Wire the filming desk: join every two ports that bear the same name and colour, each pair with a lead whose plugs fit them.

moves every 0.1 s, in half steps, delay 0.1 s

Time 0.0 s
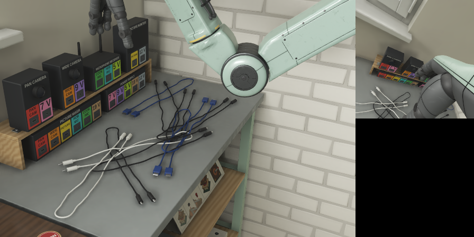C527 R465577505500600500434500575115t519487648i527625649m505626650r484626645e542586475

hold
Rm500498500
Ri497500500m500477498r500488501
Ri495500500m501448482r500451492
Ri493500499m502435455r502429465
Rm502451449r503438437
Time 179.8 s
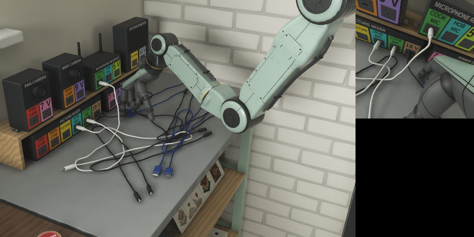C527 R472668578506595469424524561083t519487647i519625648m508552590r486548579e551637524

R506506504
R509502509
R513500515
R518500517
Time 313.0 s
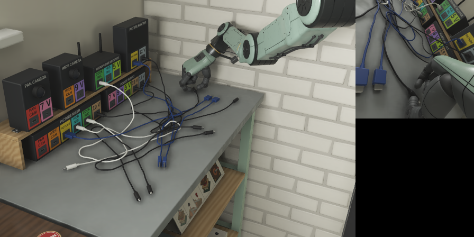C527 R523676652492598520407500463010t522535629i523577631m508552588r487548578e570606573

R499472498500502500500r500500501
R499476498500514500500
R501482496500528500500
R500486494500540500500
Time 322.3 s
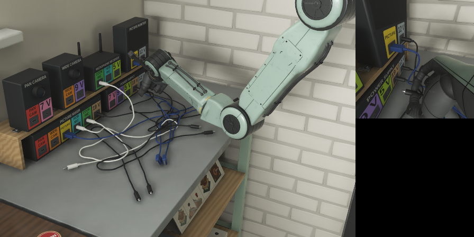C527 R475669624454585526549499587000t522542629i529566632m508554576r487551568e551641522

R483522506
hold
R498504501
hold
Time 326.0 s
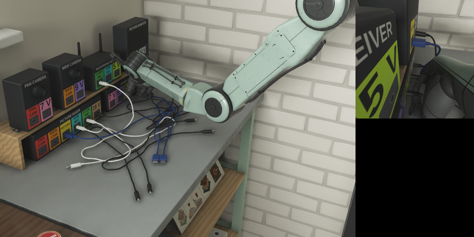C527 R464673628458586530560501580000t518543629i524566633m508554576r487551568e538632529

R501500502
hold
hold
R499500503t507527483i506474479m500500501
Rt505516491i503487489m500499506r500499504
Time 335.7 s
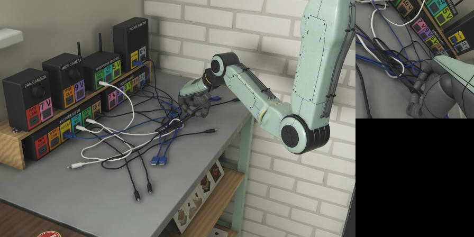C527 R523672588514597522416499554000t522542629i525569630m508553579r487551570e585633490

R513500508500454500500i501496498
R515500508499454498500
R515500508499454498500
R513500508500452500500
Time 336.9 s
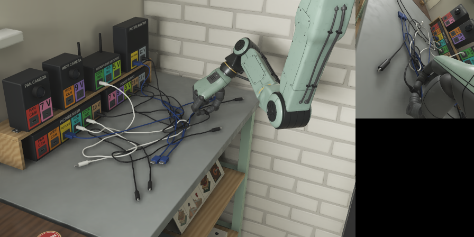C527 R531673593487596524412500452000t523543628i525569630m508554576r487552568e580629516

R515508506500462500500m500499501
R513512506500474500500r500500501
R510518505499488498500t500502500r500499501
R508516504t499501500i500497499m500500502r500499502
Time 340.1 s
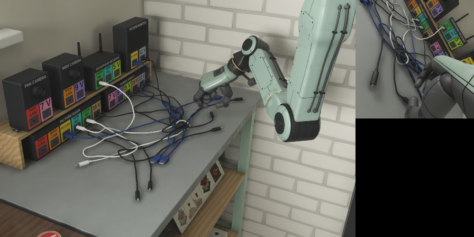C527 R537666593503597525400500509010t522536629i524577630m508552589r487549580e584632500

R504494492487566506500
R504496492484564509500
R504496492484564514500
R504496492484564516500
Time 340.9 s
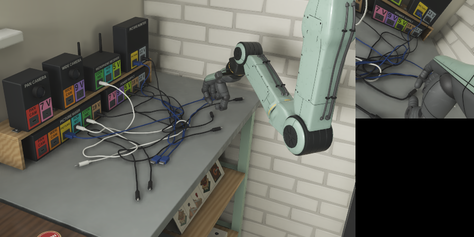C527 R539664589498600499455499589010t522536629i524577630m508552589r487549580e587633487

R503498491496560520500
R501498491498558520500
R501498491500556519500
R501498491503556520500
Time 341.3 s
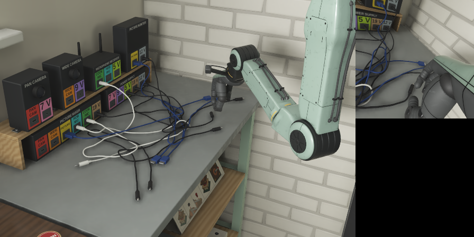C527 R539664587482598501500499600010t522536629i524577630m508552589r487549580e590632482

R501500491504556520500
R501500491506554519500
R502500493508552516500
R502500493508552516500
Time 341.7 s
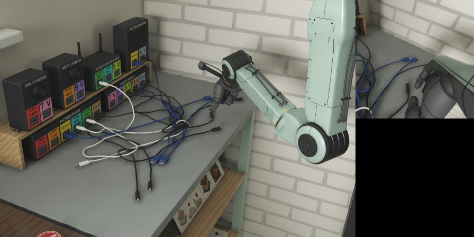C527 R539663586470594515541499591010t522536629i524577630m508552589r487549580e593632478

R499500492509554516500
R499502492513554513500
R500502494513554513500
R498502494511552509500
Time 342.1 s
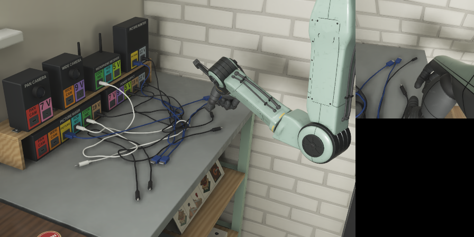C527 R539663585469589535574499567010t522536629i524577630m508552589r487549580e594632480

R498502494508550506500
R499506496503538503500
R499510498498524501500
R499508498497512499500
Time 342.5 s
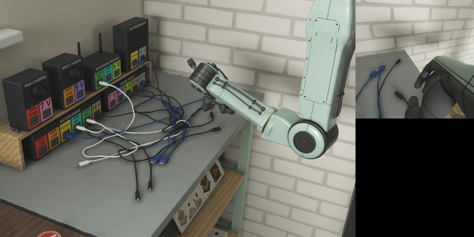C527 R539663584480584550593500537010t522536629i524577630m508552589r487549580e589632487

hold
hold
R498504507500508500500
R497508516500518500500
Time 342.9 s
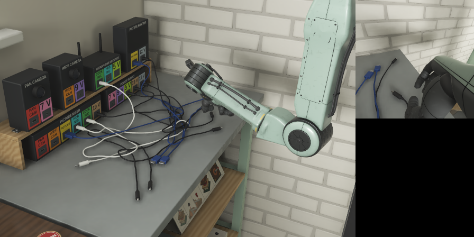C527 R539665584483585551595500532010t522536629i524577630m508552589r487549580e587633488

R494518527498526501500
R491526535498528501500
R491532541500524500500
R492536540500518500500
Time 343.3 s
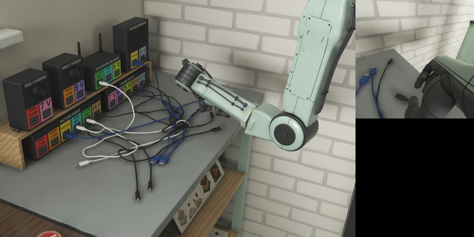C527 R539668589492585552599500515010t522536629i524577630m508552589r487549580e578632496

R495538529500510500500
R497534516
R499526504
R500518500
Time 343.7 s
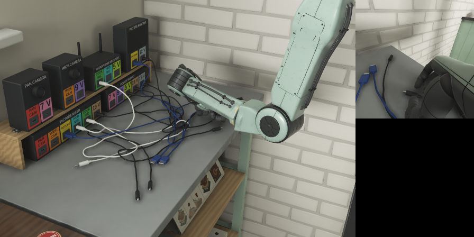C527 R537676596497585553600500506010t522536629i524577630m508552589r487549580e572631502

hold
R502506499
hold
hold
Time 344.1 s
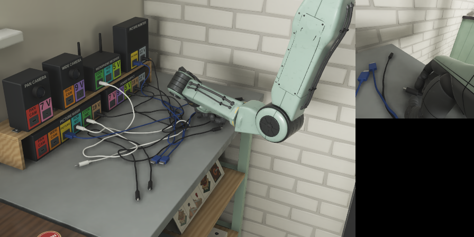C527 R537678596497585553600500506010t523536628i524577630m508552589r487549580e572631502

Rt499502500i500497500
Rt499504500i500495500
hold
Ri500495500
Ri500495500
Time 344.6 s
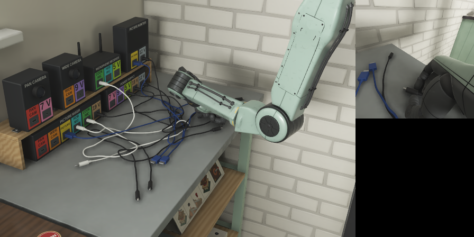C527 R537678596497585553600500506005t523538628i524573630m508552589r487549580e572631502

hold
Rt499502500i500495500
Rt499503500i500495500
Ri500499500
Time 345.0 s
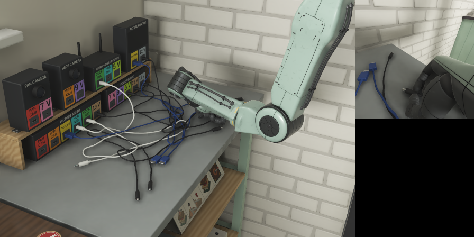C527 R537678596497585553600500506002t523540628i524569631m508552589r487549580e572631502

Rt499500500i500499499
Rt500503499i501497498m500500497r500500497
Ri501496498m500499496
R500502500t500504499i501495498r500500496
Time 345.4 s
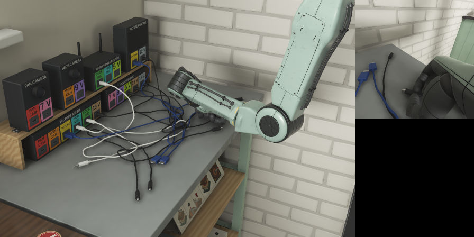C527 R537678596497585553600500506000t523540628i525568631m508552589r487549579e572631502

R500496500t500504499m500500496r500500496
R500486500m500500496
R502478499m500500496r500500497
R501480497t500503499i500498499m500500496r500501497
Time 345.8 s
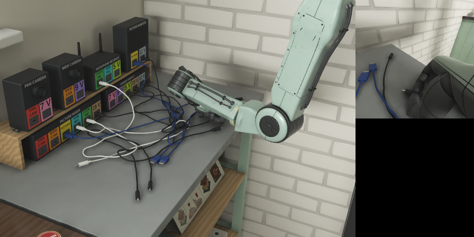C527 R537677596497585553600500506000t522541628i525566631m508552584r487549574e572631502

Rt500502499
R500498500m500501499r500501499
Rm500501501
hold
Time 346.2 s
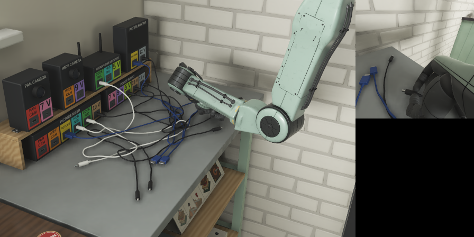C527 R538674596497585553600500506000t522541628i525567631m508552580r487550571e572631502

R498488501t501505498i501496498
R494464502i501495498m500500498r500501498
R482446504500492500500t501506498m500500497
R464438506500480500500m500500497r500501497
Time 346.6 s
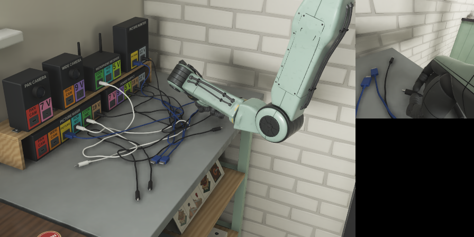C527 R537671596497585553600500506000t522541628i525567631m508553581r487550571e572631502

R448442509500470500500m500501497
R435454513500464500500r500501498
R427468516500460500500
R423480517500460500500m500500499
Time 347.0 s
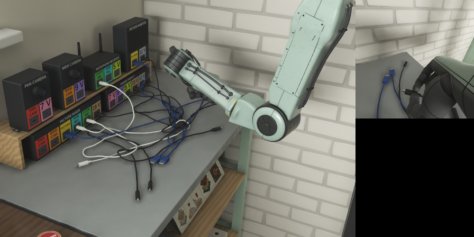C527 R526659598486585551596500527000t522542628i525566631m508554577r487551568e570630503

R423492517500460500500t501506498i501494497
R422498518500460500500t501507497i501493496
R420504518501460502500t501508496i501492495
R418512519501460502500t502509496i502491495
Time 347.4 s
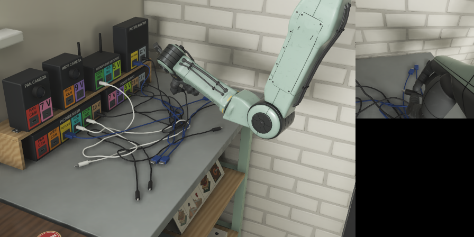C527 R508656602472585544584499554000t522542628i525566631m508554576r487552568e566629505

R417518522501462502500t502511495i502490494
R415522522501462502500
R413532523500464500500i502489494
R411538525498466501500
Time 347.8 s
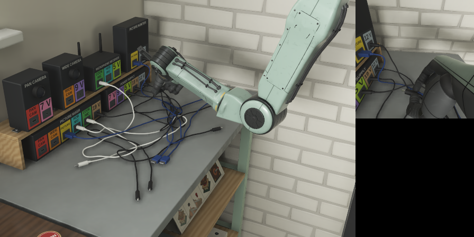C527 R489659606461585534565499576000t523542628i525566631m508554576r487552568e562628508

R418542525499472503500
R432546525501482502500
R449542519501492502500
R466532513
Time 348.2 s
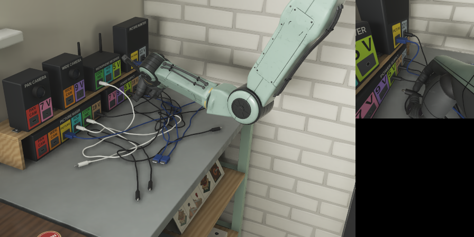C527 R471668611455586525548499588000t523542628i525566631m508554576r487552568e553624515

R482520508
hold
R500502500500498500500t502510496i502491495
Rt501507497i501494497
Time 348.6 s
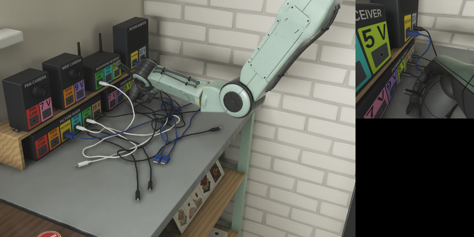C527 R466673613454585525547500588000t523542628i525566631m508554576r487552568e549621517

R500500500500500500500t501505498i501495498
R495500504500502500500
R485502507497504499500
R482500508497504497500
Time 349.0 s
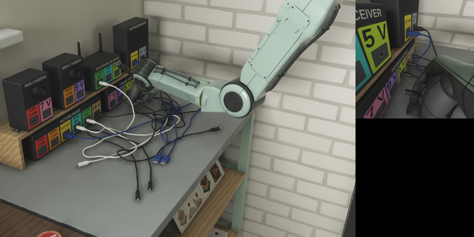C527 R466673613454585525547500588000t523542628i525566631m508554576r487552568e549621518

R480498511t501506498i501494497
R486500509
R489498506
R492500503
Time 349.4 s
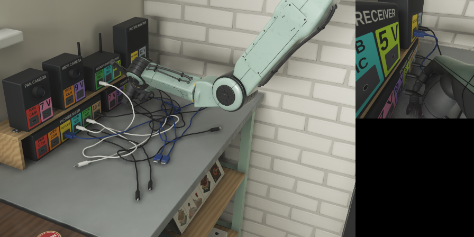C527 R462673615456586524548500588000t523542629i525566631m508554576r487552568e544618521

R492498503
R495500504
hold
Rt502508497i501493496
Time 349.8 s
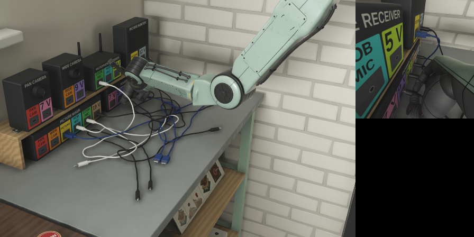C527 R461673616456586524548500588000t522542629i525566631m508554576r487552568e543617522

Rt503509496i502492495
Rt503510495i502490494
Rt503517491i503484490m500500501r500499501
Rt504526484i505476483
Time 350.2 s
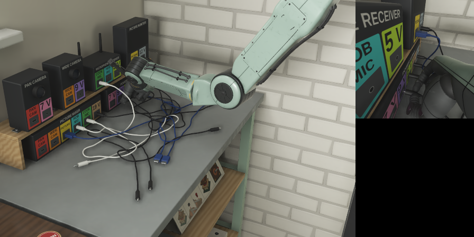C527 R461673616456586524548500588000t522542629i525566631m508554576r487552568e543617522

R496500501500502500500t505528482i506474480
Rt505529482i506473480r500501500
R492498503500504500500t505529481i506473479m500500499r500501499
R491498503500506500500
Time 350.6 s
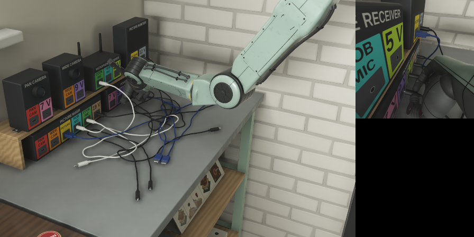C527 R461673616456586525549500587000t522542629i525566631m508554577r487551568e542617522

R487498506500506500500
R484496508500506500500
R480496511
R479498513500502500500
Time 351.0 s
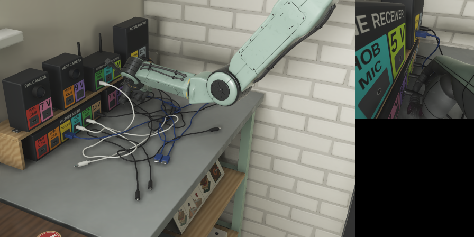C527 R460673616457586527553500585000t521543629i524566632m508554576r487552568e540615523

R480498511
hold
hold
R490500508
